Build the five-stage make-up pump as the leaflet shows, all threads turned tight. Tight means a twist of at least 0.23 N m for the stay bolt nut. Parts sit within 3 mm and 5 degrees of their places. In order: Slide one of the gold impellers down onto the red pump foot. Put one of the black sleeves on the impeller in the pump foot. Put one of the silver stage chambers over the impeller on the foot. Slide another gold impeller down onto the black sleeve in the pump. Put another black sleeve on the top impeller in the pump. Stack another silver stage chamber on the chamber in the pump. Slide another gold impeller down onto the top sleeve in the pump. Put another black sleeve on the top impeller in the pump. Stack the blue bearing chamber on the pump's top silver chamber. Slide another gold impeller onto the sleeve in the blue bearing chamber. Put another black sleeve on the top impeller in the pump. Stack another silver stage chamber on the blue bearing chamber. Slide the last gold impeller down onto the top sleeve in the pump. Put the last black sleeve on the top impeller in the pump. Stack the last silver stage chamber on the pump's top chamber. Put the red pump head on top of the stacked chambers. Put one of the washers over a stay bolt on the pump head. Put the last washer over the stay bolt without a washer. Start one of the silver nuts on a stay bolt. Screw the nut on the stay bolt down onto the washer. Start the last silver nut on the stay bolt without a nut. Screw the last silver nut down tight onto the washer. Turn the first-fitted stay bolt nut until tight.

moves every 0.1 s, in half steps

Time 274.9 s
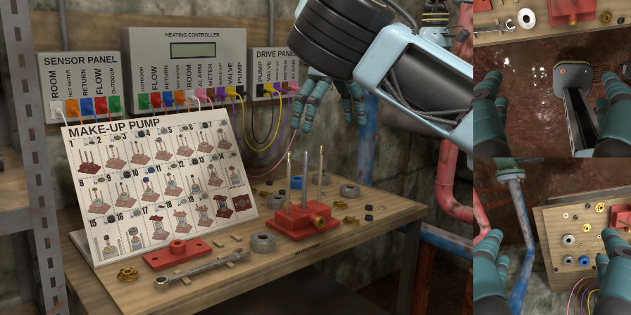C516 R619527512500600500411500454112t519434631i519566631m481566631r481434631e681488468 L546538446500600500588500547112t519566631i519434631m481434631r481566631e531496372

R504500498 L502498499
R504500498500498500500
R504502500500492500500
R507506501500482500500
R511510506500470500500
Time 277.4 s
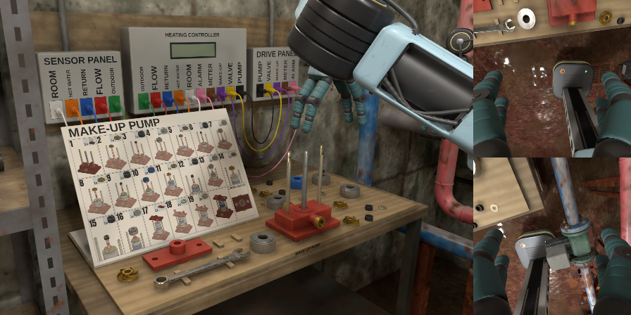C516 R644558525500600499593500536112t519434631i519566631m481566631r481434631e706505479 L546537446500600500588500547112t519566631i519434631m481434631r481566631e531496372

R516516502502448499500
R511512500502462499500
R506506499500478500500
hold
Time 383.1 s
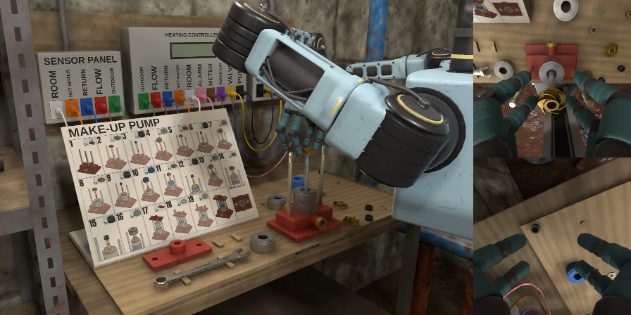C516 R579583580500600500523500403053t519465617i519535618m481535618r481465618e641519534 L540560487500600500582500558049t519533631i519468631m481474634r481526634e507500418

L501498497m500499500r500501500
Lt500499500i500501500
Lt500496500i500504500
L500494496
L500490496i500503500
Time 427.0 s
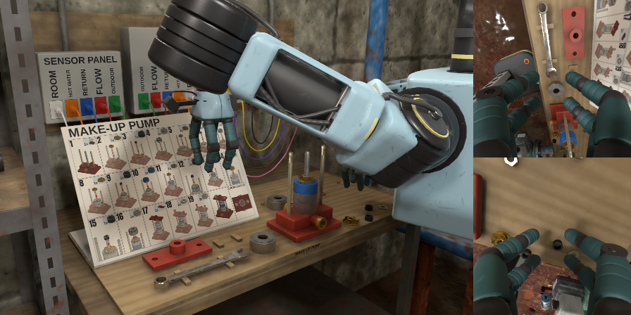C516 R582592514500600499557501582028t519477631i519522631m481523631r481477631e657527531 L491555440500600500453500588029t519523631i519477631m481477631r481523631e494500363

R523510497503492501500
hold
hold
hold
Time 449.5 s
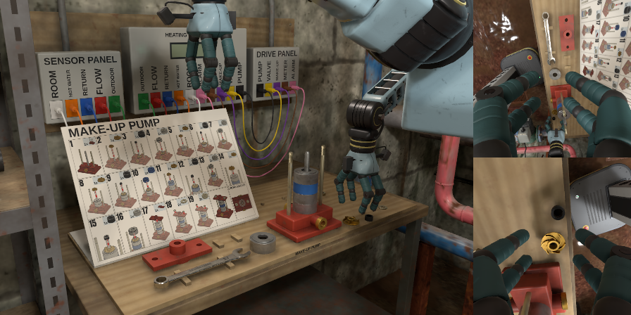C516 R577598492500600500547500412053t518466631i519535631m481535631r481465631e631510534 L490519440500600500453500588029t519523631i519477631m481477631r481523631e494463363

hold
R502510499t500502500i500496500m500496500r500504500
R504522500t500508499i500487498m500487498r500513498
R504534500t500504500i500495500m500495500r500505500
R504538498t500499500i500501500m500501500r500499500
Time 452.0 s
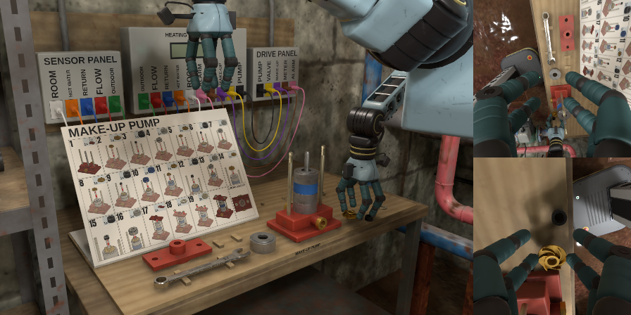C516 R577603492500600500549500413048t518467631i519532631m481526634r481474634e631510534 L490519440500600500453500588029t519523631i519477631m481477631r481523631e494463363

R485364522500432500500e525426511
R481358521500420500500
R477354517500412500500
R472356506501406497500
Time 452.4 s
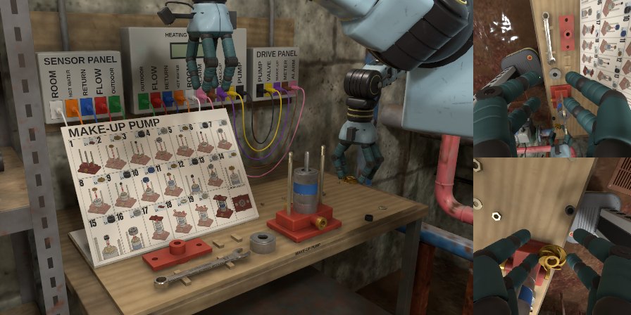C516 R574578496499600500582501442048t518467631i519532631m481526634r481474634e636498536 L490519440500600500453500588029t519523631i519477631m481477631r481523631e494463363

R459362492501398497500
R445374478502394499500
R418402468500392500500
R394432461500394500500e384462490
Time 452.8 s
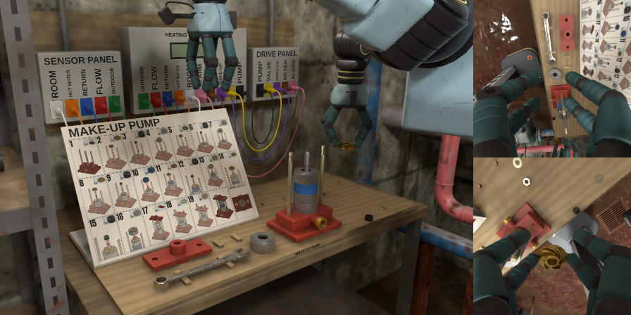C516 R566557494500600500600500498049t518467631i519532631m481526634r481474634e629490536 L490519440500600500453500588029t519523631i519477631m481477631r481523631e494463363

R376466460500402500500
R373490464500412500500
R393510470498432501500
R423520479499452503500
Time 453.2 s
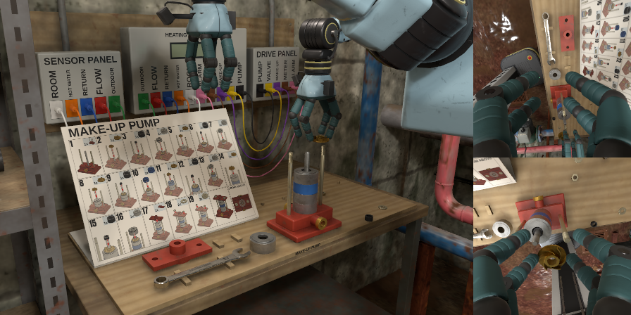C516 R545553489501600500588499548049t518467631i519532631m481526634r481474634e607487532 L490519440500600500453500588029t519523631i519477631m481477631r481523631e494462363

R458518488499474503500
hold
hold
hold
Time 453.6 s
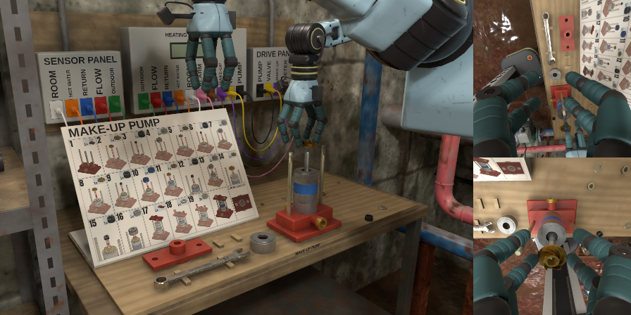C516 R540555487501600500582500558049t518467631i519532631m481526634r481474634e602488530 L490519440500600500453500588029t519523631i519477631m481477631r481523631e494462363

R502500499501500502500
hold
hold
hold
R503510501
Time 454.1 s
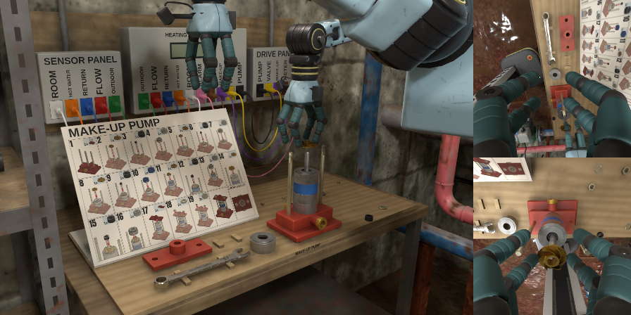C516 R540556487500600500582500558049t518467631i519532631m481526634r481474634e602488530 L490519440500600500453500588029t519523631i519477631m481477631r481523631e494462363

R505520502
R505528502
R503526501
R502518499
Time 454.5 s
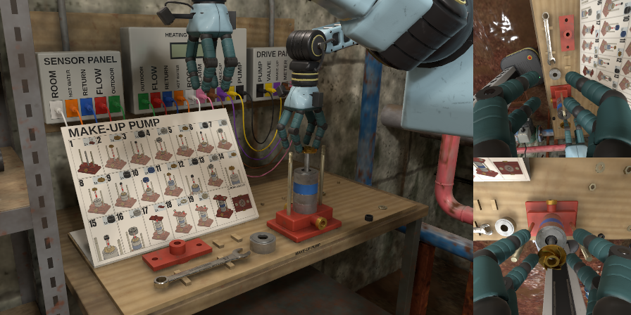C516 R540559487500600500582500558049t518467631i519532631m481526634r481474634e602490530 L490519440500600500453500588029t519523631i519477631m481477631r481523631e494462363

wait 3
Rm500489498r500511498
R503500501m500496499r500504499
R503498501m500501500r500499500
Rt500503500i500497500
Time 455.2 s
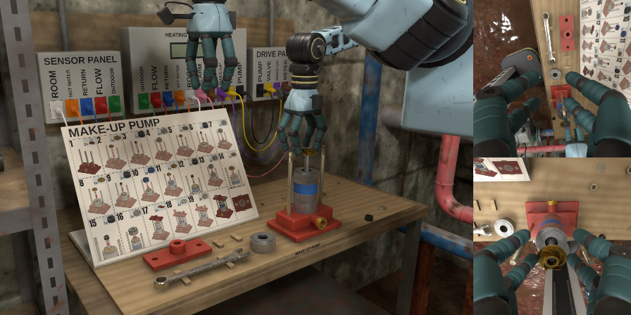C516 R540560488500600500582500558048t518467631i519532631m481527634r481473634e602491530 L490519440500600500453500588029t519523631i519477631m481477631r481523631e494463363

R502494499t500504500i500496500
R504490498t500504500m500499500r500501500
R503484497
R503482497r500502500
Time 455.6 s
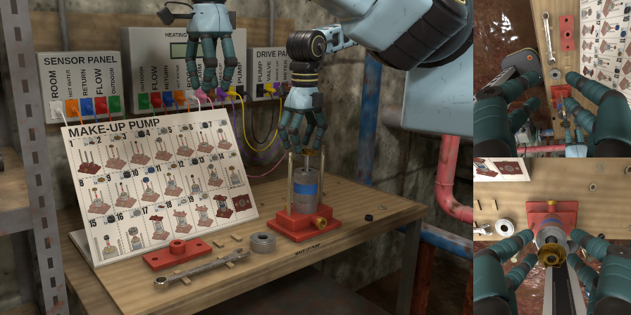C516 R540559487500600500582500558041t518471631i519529631m481527634r481473634e602490530 L490519440500600500453500588029t519523631i519477631m481477631r481523631e494462363

R503486497
Rm500506498r500494498
R502496499m500504498r500495498
Rm500502498r500497498
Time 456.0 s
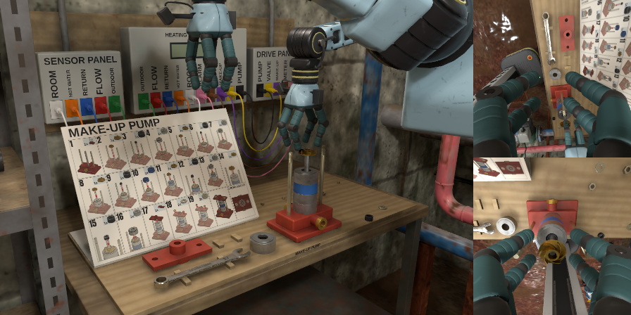C516 R540557487500600500582500558041t518471631i519529631m481530632r481470632e602490530 L490519440500600500453500588029t519523631i519477631m481477631r481523631e494462363

hold
Rm500498499r500502499
R502500499497500497500t500512500i500489500m500487499r500513499
R502502499491500495500
R503504501487500490500t500511500i500489500m500488500r500512500
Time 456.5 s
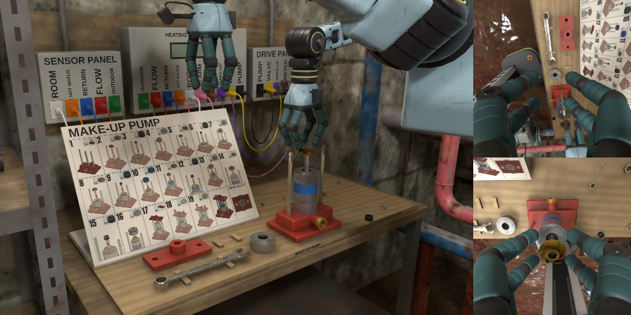C516 R540558487501600498582500558026t518480631i519522631m481522631r481478631e602490530 L490519440500600500453500588029t519523631i519477631m481477631r481523631e494462363

R503504501484500489500t500504499i500493498m500492498r500508498
R503504501484500488500t500515494i500477490m500477490r500523490
R502504499482500488500t500504499i500494499m500494498r500506498
R502504499482500488500t500511496i500484494m500484493r500516493
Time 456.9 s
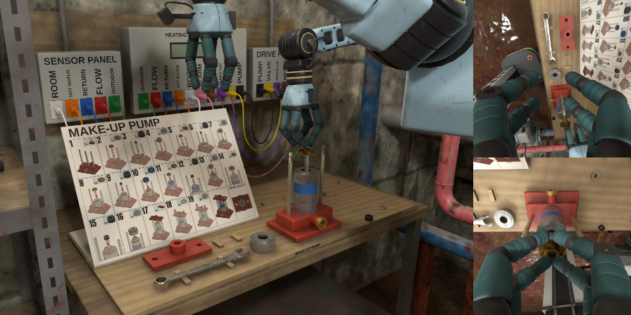C516 R540558487507599490582500558002t518490628i519509627m481508627r481492627e602492530 L490519440500600500453500588029t519523631i519477631m481477631r481523631e494462363

R502504499482500488500t500493503i500509505m500509504r500491504
R502506499484500489500
R502508499487500490500
R502510499490500491500
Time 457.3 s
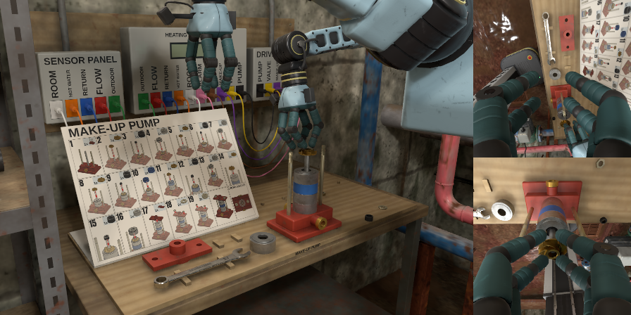C516 R540559487514597480582500558011t518485630i519513631m481513630r481487630e601495530 L490519440500600500453500588029t519523631i519477631m481477631r481523631e494462363

R502512499490500493500m500502501
R503514501490500493500
R504518500490500493500
R504520500490500493500r500498501
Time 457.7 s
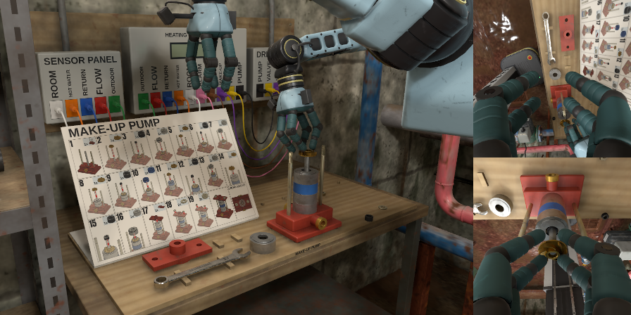C516 R540561487518595474582500558014t518485631i519515631m481514630r481486630e600497529 L490519440500600500453500588029t519523631i519477631m481477631r481523631e494462363

R504524498490500493500
R504534498m500502502
R504546498497500497500r500498502
R505552498
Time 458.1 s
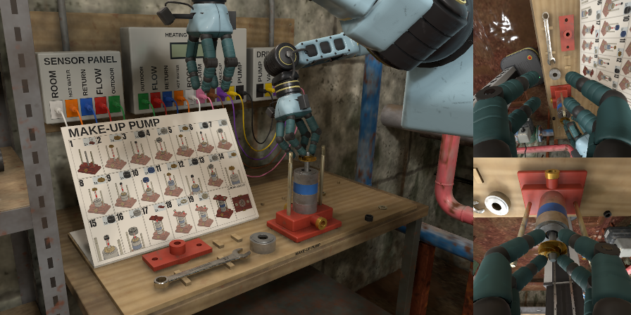C516 R540565487522593469582500558014t518485631i519515631m481514631r481486630e599499529 L490519440500600500453500588029t519523631i519477631m481477631r481523631e494462363

R505548498m500503501
R505544498m500503501
R504538498
R504532498r500497501
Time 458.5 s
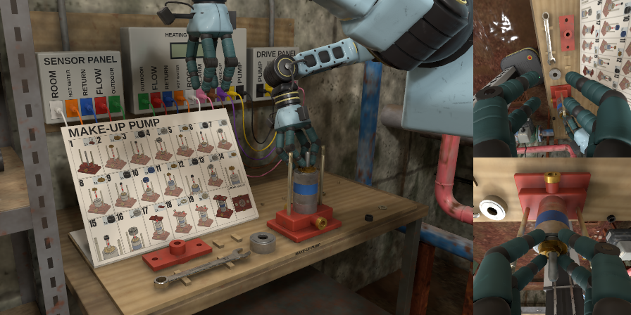C516 R540570486522592469582500558014t518485631i519515631m481515631r481486631e599502528 L490519440500600500453500588029t519523631i519477631m481477631r481523631e494462363

hold
Rr500496502
hold
R504522500m500503503r500496503
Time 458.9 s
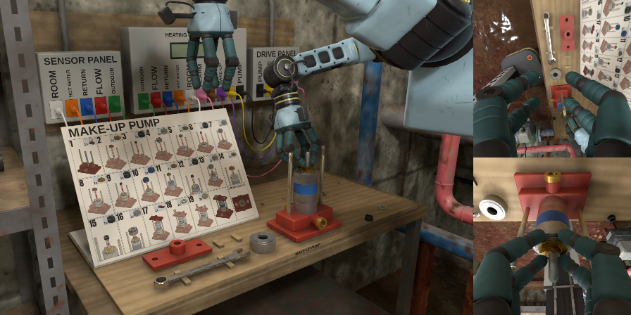C516 R540571486522592468582500558014t518485631i519515631m481515630r481486630e598503528 L491519439500600500453500588029t519523631i519477631m481477631r481523631e494462363

R504514500r500495503
R504508500e501492502
R504502500
R504500498r500495503
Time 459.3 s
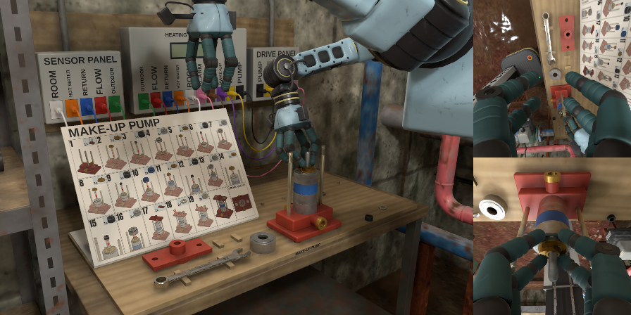C516 R540570487523592468582500558014t518485631i519515631m481515631r481486631e598502528 L490519440500600500453500588029t519523631i519477631m481477631r481523631e494463363

R504500498r500494502
hold
hold
R496482511t500494501i500506500m500509501r500490501
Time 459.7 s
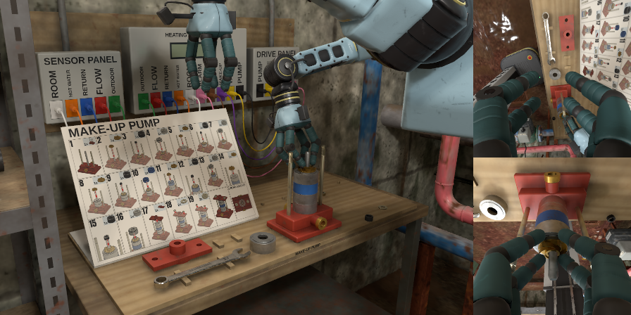C516 R540570487522592469582500558014t518485631i519515631m481516632r481484632e598501528 L490519440500600500453500588029t519523631i519477631m481477631r481523631e494463363

R488460523500500500500t500493500i500508500m500512500r500488500
R485444535i500507500m500509499r500492499
R492440543501498502500m500502499r500499499
R522446556506496504500m500498499r500503499
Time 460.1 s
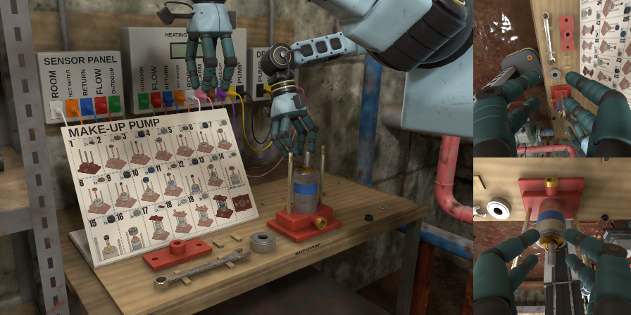C516 R538564490522592469582500558027t518478631i519522631m481525632r481474632e599498528 L490519440500600500453500588029t519523631i519477631m481477631r481523631e494463363

R554456568510496509500
R589474573516500511500r500503499
R612494567518504512500
R621524543518500512500
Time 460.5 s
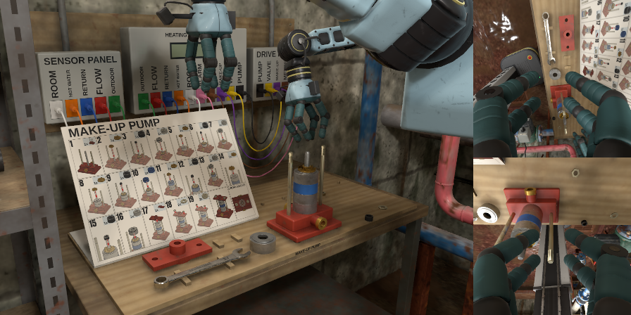C516 R549557503517596476581500558029t518478631i519523631m481523632r481477631e614494534 L490519440500600500453500588029t519523631i519477631m481477631r481523631e494463363

R619550518518492512500
R609578494518482512500
R595596478516476512500
R583610470516478512500e556528497
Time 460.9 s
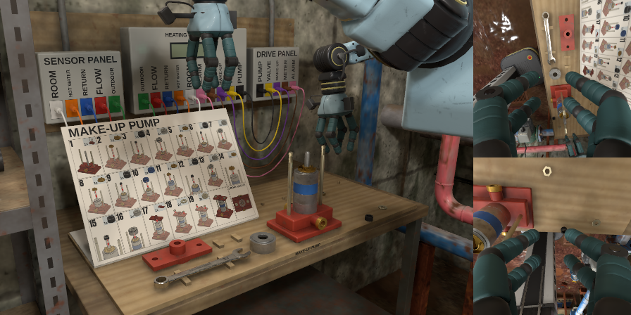C516 R567568505510599487577500564029t518478631i519523631m481523632r481477631e632497536 L490519440500600500453500588029t519523631i519477631m481477631r481523631e494463363

R573616468516486512500
R565618469515494515500
R559612470515498513500
R545596478511500510500
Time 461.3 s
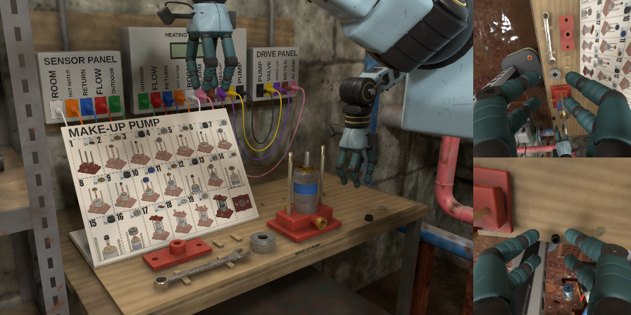C516 R578588500503600497573500569029t518478631i519523631m481523632r481477631e638503535 L490519440500600500453500588029t519523631i519477631m481477631r481523631e494463363

R532574484508500508500
R516544491
R508520494
hold
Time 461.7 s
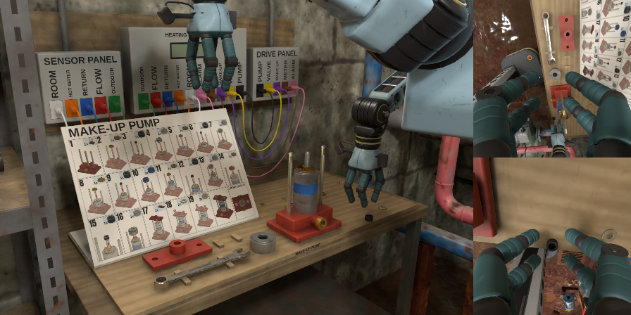C516 R582598498500600500573500569029t518478631i519523631m481523632r481477631e639507534 L490519440500600500453500588029t519523631i519477631m481477631r481523631e494463363

R502500499
hold
hold
R501512497500502500500
R501524497
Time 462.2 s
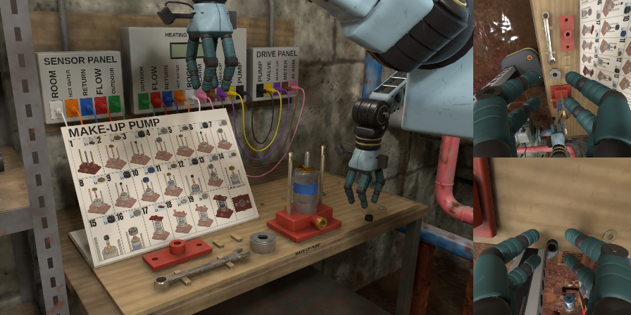C516 R582598498500600500573500568029t518478631i519523631m481523632r481477631e639507534 L490519440500600500453500588029t519523631i519477631m481477631r481523631e494463363

R503536497
R502540499
R504538498
R502534499
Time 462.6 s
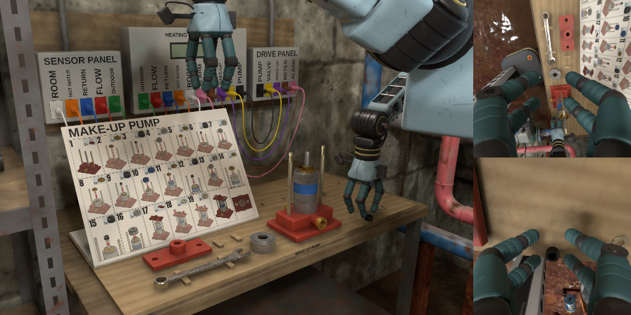C516 R582605498500600500573500568029t518478631i519523631m481523632r481477631e637510534 L490519440500600500453500588029t519523631i519477631m481477631r481523631e494463363

R502522499
hold
hold
hold
Rm500492499r500509500
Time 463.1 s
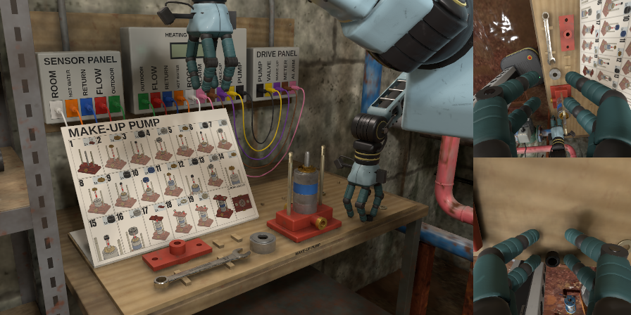C516 R582607498500600500573500568029t518478631i519523631m481523632r481477631e636511534 L490519440500600500453500588029t519523631i519477631m481477631r481523631e494463363

Rm500489500r500510501
Rm500489500r500510501
Rm500490500r500509500
Rm500489500r500512499
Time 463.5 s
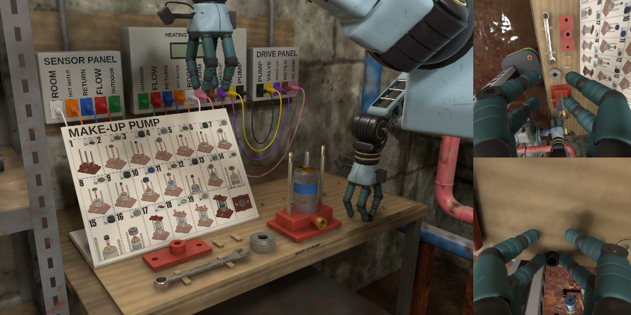C516 R582607498500600500573500568029t518478631i519523631m481516633r481484633e636511534 L490519440500600500453500588029t519523631i519477631m481477631r481523631e494463363

Rm500488499r500514498
Rm500486497r500514497
hold
hold
R502480499501502502500
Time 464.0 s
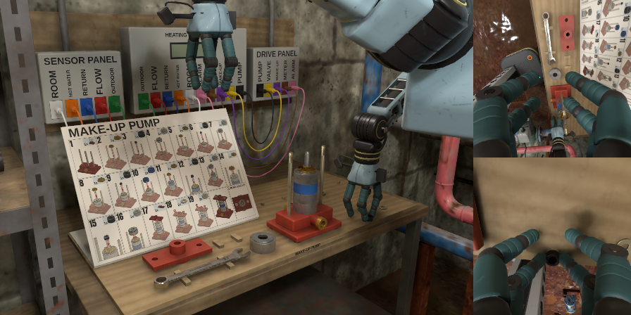C516 R582607498500600500573500568029t518478631i519523631m481516635r481485634e636511534 L490519440500600500453500588029t519523631i519477631m481477631r481523631e494463363

R497452499501506502500
R487416499501516502500e514462507
R474390500500528500500
R465372500500538500500
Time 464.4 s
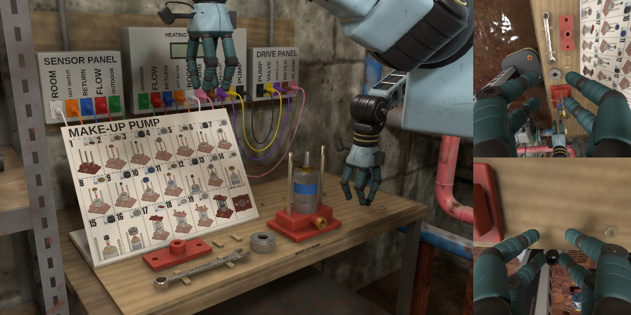C516 R580596498499600500578500562029t518478631i519523631m481516635r481485635e638507535 L490519440500600500453500588029t519523631i519477631m481477631r481523631e494463363

R461364500500542500500
R457362497500542500500
R453362492499536498500
R445368485499526498500e449450507
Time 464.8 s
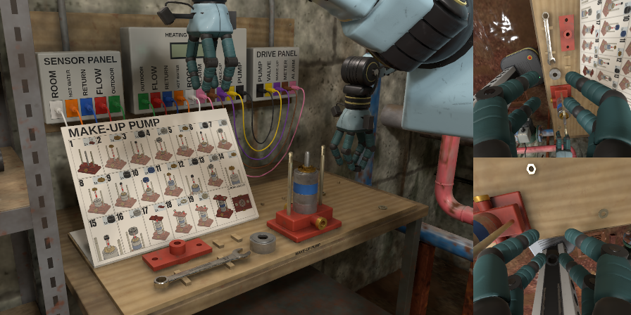C516 R572571498499600500592500540029t518478631i519523631m481516635r481485635e638500536 L490519440500600500453500588029t519523631i519477631m481477631r481523631e494463363

R432376475
R414394463500498500500
R397418453500484500500
R383452453498472501500
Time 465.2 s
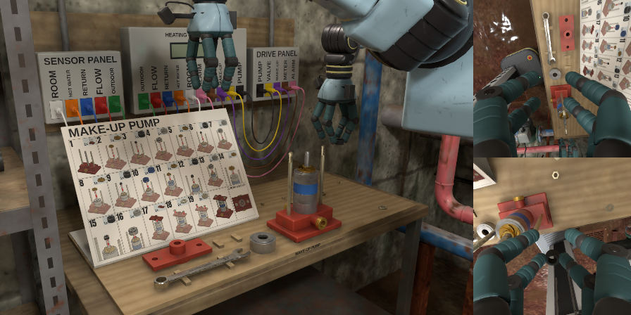C516 R558554493500600500591500542029t518478631i519523631m481516635r481485635e623492536 L490519440500600500453500588029t519523631i519477631m481477631r481523631e494463363

R380482456498466501500
R399506468498468501500
R427518477501474502500
R459516487
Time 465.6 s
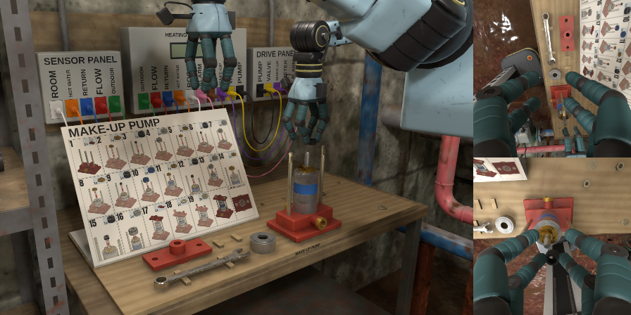C516 R541555487501600500582499557029t518478631i519523631m481516635r481485635e605492531 L490519440500600500453500588029t519523631i519477631m481477631r481523631e494463363

R484510494
hold
hold
hold
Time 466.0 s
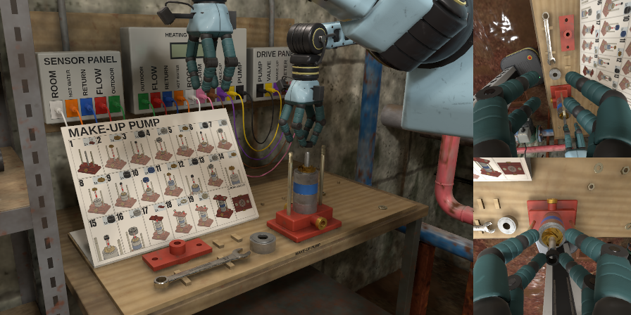C516 R540555487500600500582500558029t518478631i519523631m481516635r481485635e602493530 L490519440500600500453500588029t519523631i519477631m481477631r481523631e494463363

hold
R500508500
R500518500
R500526500
R503528501497500499500
